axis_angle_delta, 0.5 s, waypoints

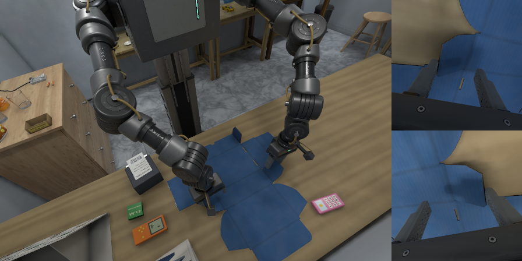R 599 -141 59, 1 19 -98, 0 -98 -19, 83. L 596 145 59, 0 -19 -98, 1 -98 19, 56. Base. Camera 849 -245 762, -62 20 -76, 43 89 -11

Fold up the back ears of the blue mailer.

right position: -0.2 4.6 1.4; rotation: 0.90 -0.43 0.06 13.5; gripper: 3.0
left position: -0.2 -4.3 1.3; rotation: -0.89 -0.45 -0.07 13.1; gripper: 3.0
base: 0.0 0.0 0.1
